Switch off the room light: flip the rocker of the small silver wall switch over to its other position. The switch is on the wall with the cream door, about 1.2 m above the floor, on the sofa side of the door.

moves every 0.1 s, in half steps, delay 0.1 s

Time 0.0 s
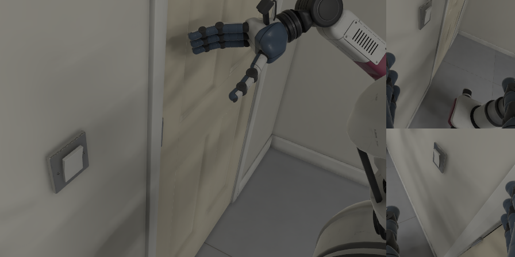C538 R519594417417541463450474583126t500425645i523574647m500574647r477574647e634613429 L459595293527547584596482479126t500576645i523426647m500426647r477426647e483596181

hold
R490500485503504499500
R475500459504510498500
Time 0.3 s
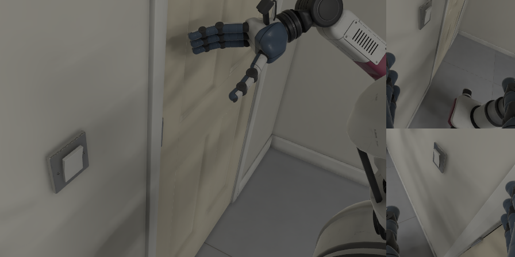C538 R519594417417541463451474583126t500425645i523574647m500574647r477574647e634613429 L459595293527547584596482479126t500576645i523426647m500426647r477426647e483596181

R463500433508518495500
R455498417510522495500
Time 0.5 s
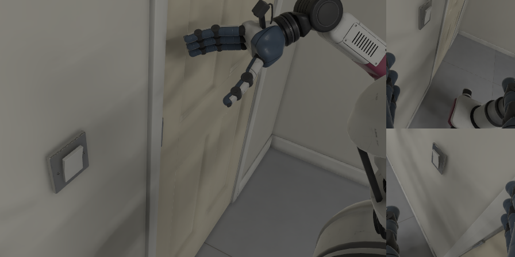C538 R517594414416543466453474584126t500425645i523574647m500574647r477574647e633611429 L459595293527547584596482479126t500576645i523426647m500426647r477426647e483596181

R451496407512524496500
R451494403512524496500e445414506
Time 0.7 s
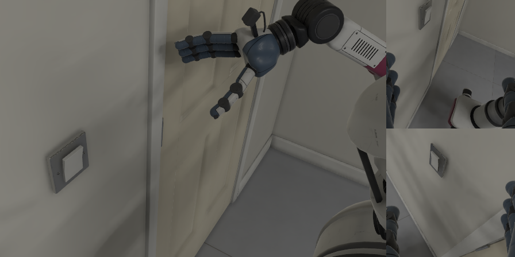C538 R510594403414546477461471587126t500425645i523574647m500574647r477574647e630606430 L459595293527547584596482479126t500576645i523426647m500426647r477426647e483596181

R449496402512524496500e428396499
R446500404512526496500e414380488
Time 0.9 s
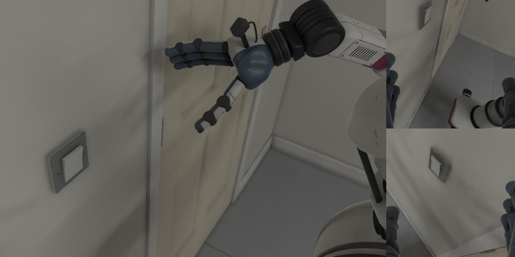C538 R505594393414549487468467589126t500425645i523574647m500574647r477574647e625597431 L459596293527547584596482479126t500576645i523426647m500426647r477426647e483596181

R440504410511526497500
R434512416509524496500
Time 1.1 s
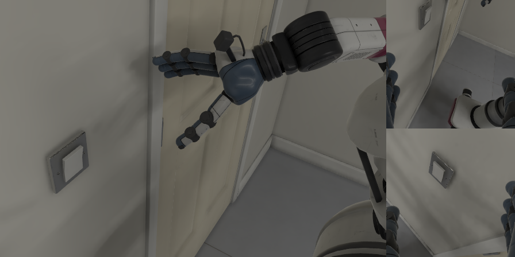C538 R499594383414551498476463590126t500425645i523574647m500574647r477574647e615584430 L459595293527547584596482479126t500576645i523426647m500426647r477426647e483596181

R436516431509522496500
R444520450508518498500
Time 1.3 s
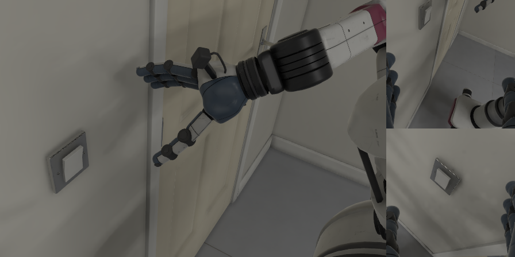C538 R492595375415552507483460590126t500425645i523574647m500574647r477574647e604570425 L459596293527547584596482479126t500576645i523426647m500426647r477426647e483596181

R463514473505512499500
R485506491
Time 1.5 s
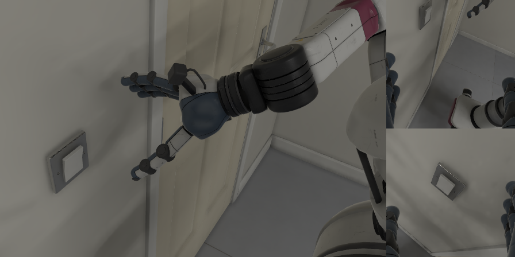C538 R486597370416553514489458590126t500425645i523574647m500574647r477574647e593560419 L458596292527547584596482479126t500576645i523426647m500426647r477426647e483596181

hold
R502500501
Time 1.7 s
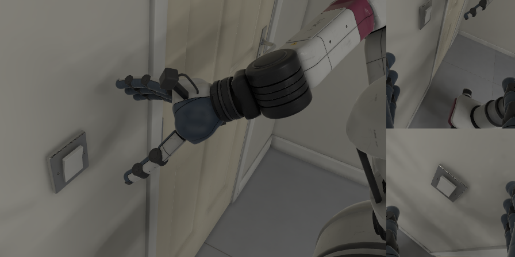C538 R485598370417553516490457590126t500425645i523574647m500574647r477574647e590558417 L458596293527547584596482479126t500576645i523426647m500426647r477426647e483596181

hold
Rt500508503i500496502m500496502r500496502
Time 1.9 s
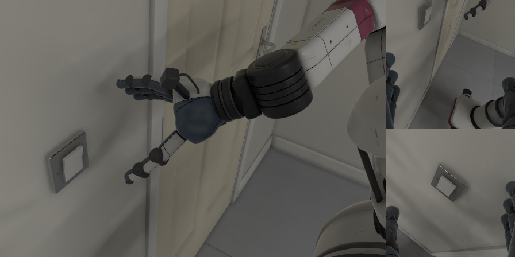C538 R485598370416553515490457590126t500425645i523574647m500574647r477574647e590558417 L459595293527547584596482479126t500576645i523426647m500426647r477426647e483596181

Rt500532510i500481507m500481507r500481507
Rt500566508i500458510m500458510r500458510
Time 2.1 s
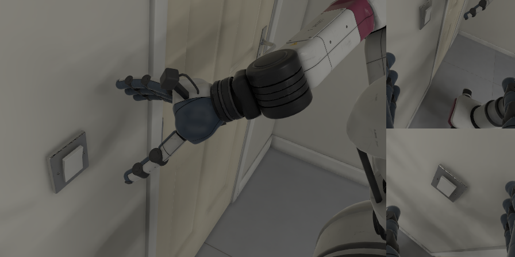C538 R485598370416553515490457590126t500428646i523572648m500572648r477572648e590558417 L458596292527547584596482479126t500576645i523426647m500426647r477426647e483596181

Rt500592493i500447508m500447508r500447508
Rt500592476i500451502m500451502r500451502
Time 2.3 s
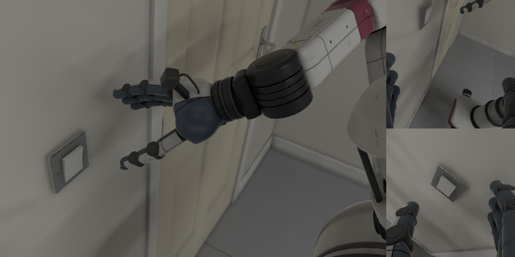C538 R485598370416553515490457590070t500461655i523549655m500549655r477549655e590558417 L459595293527547584596482479126t500576645i523426647m500426647r477426647e483596181

Ri500469499m500469499r500469499
Rt500530484i500490499m500490499r500489499
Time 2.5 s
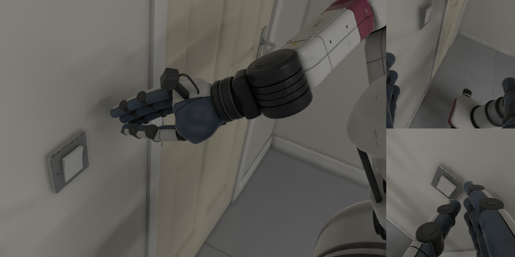C538 R485598370416553515490457590000t500513647i523519657m500523657r477519657e590558417 L458596293527547584596482479126t500576645i523426647m500426647r477426647e483596181

Rt500512493i500498499m500487498r500498499
Rt500506495i500495492m500477490r500495492
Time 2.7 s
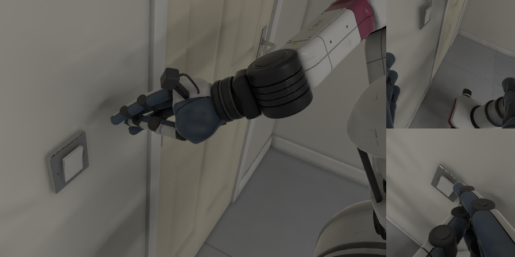C538 R485598370416553515490458590000t500519644i523513656m500530658r477512656e590558417 L459595293527547584596482479126t500576645i523426647m500426647r477426647e483596181

Rt500492499i500493475m500474473r500494475
Rt500487499i500499458m500482457r500499458
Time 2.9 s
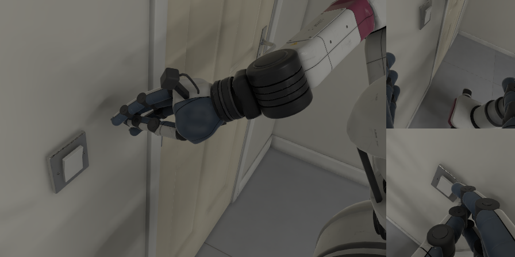C538 R485598370416553515490457590000t500517645i523507652m500526656r477507652e590558417 L458596293527547584596482479126t500576645i523426647m500426647r477426647e483596181

Rt500483500i500506464m500487459r500505464
Rt500484502i500509477m500487468r500509477
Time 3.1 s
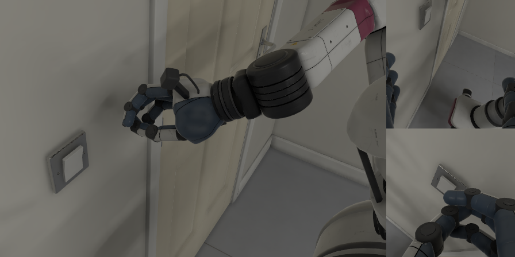C538 R485598370416553515490458590000t500513642i523503624m500525638r477503624e590558417 L459595293527547584596482479126t500576645i523426647m500426647r477426647e483596181

Rt500491500i500504491m500495482r500504491
Rt500494501i500503497m500500493r500503497
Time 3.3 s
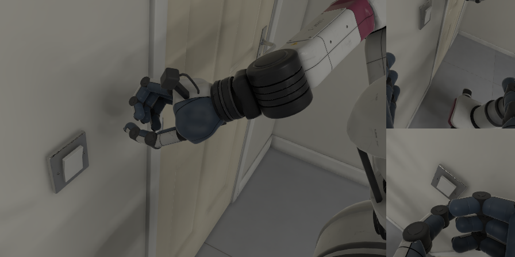C538 R485598370416553515490457590000t500503645i523509611m500513614r477509611e590558417 L458595293527547584596482479126t500576645i523426647m500426647r477426647e483596181

Rt500498500i500502498r500502498
R487518499t500499500m500499498
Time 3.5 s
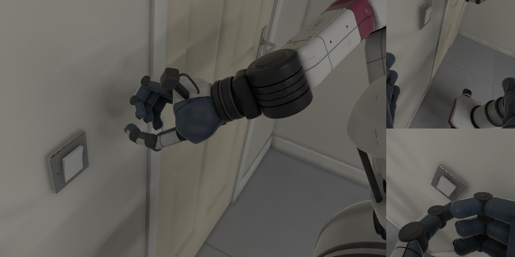C538 R485598370416553515490457590000t500501644i523510609m500513610r477510609e590558417 L459595293527547584596482479126t500576645i523426647m500426647r477426647e483596181

R464546497t500499500
R445568498e432518504
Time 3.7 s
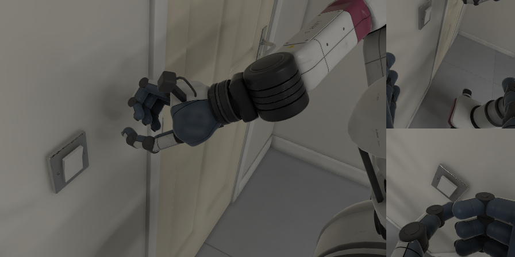C538 R483600370416553515490457590000t500500644i523511608m500513609r477511608e588558417 L459595293527547584596482479126t500576645i523426647m500426647r477426647e483596181

R436574501498498499500t500499501
R438566507t500500501m500499499
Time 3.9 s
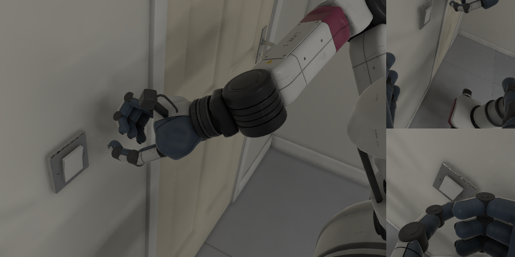C538 R477608370417553515489458590000t500499644i523511608m500512609r477511608e581560417 L458596293527547584596482479126t500576645i523426647m500426647r477426647e483596181

R443550510t500501501
R454532510
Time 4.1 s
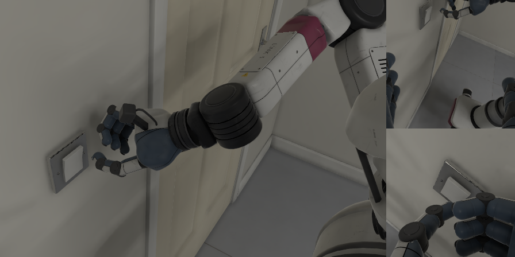C538 R470615371417554514489458590000t500499645i523511608m500512609r477511608e574563417 L459596293527547584596482479126t500576645i523426647m500426647r477426647e483596181

R466518510
R475508511
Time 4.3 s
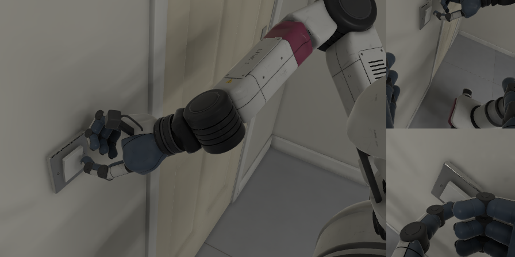C538 R466617371417554514489458590000t500500645i523511608m500511608r477511608e569565417 L458596293527547584596482479126t500576645i523426647m500426647r477426647e483596181

R482502510
R490500505
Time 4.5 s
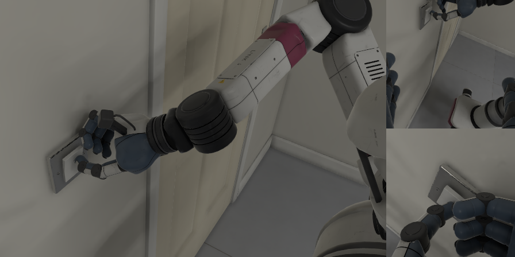C538 R464618373417554514489458590000t500500645i523511608m500511608r477511608e568566417 L458595293527547584596482479126t500576645i523426647m500426647r477426647e483596181

hold
hold
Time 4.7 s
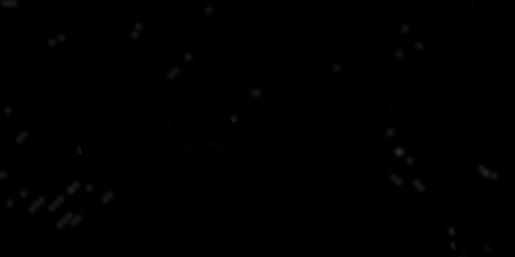C538 R462618373417553514489458590000t500500645i523511608m500511608r477511608e567566417 L459595293527547584596482479126t500576645i523426647m500426647r477426647e483596181

R522498490
R549496476
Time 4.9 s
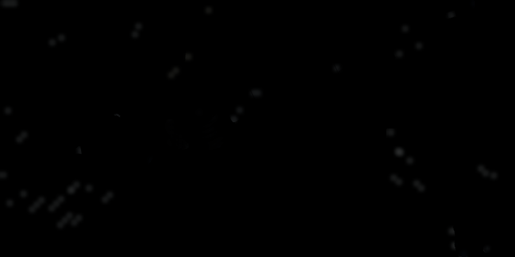C538 R463618373417553514489458590000t500500645i523511608m500511608r477511608e567566417 L459595293527547584596482479126t500576645i523426647m500426647r477426647e483596181

R573486467
R583476466
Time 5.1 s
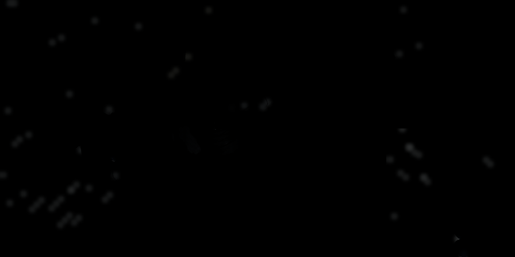C538 R469617370416553514489458590000t500500645i523511608m500511608r477511608e569565417 L458596293527547584596482478126t500576645i523426647m500426647r477426647e483596181

R580474471
R566476479
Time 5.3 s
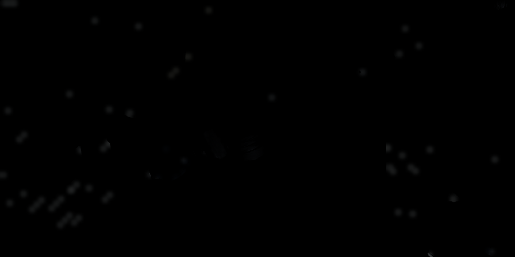C538 R478614366416553514489458590000t500500645i523511608m500511608r477511608e574562417 L459595293527547584596482478126t500576645i523426647m500426647r477426647e483596181

R539484489
hold
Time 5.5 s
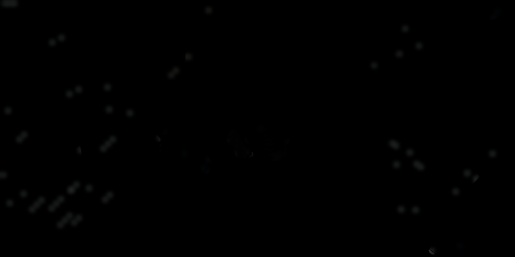C538 R485612364416553514489458590000t500500645i523511608m500511608r477511608e579560417 L459595293527547584596482478126t500576645i523426647m500426647r477426647e483596181

hold
hold
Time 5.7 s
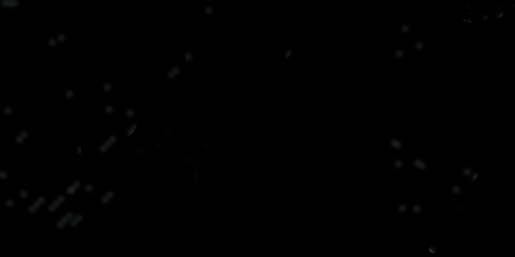C538 R485612364416553514489458590000t500500645i523511608m500511608r477511608e581560417 L459596293527547584596482479126t500576645i523426647m500426647r477426647e483596181

Rt500499501i500500501m500500501r500500501
Rt500489504i500503511m500503511r500503511
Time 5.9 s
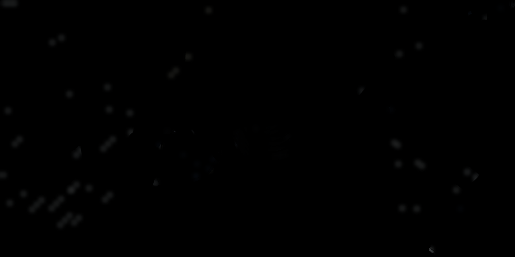C538 R485612364417553514489458590000t500500645i523511608m500511608r477511608e581560417 L458596293527547584596482479126t500576645i523426647m500426647r477426647e483596181

Rt500465508i500520531m500520531r500520531
Rt500443504i500546537m500546537r500546537
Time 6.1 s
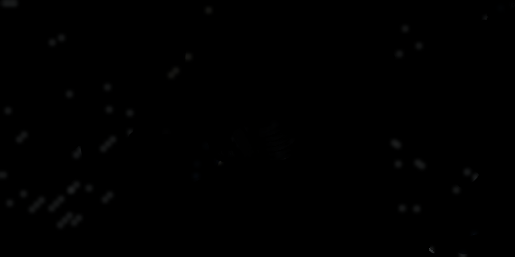C538 R485612364417553514489458590000t500496647i523513615m500513615r477513615e581560417 L459595293527547584596482479126t500576645i523426647m500426647r477426647e483596181

Rt500440499i500556526m500556526r500556526
Rt500452493i500540509m500540509r500541509
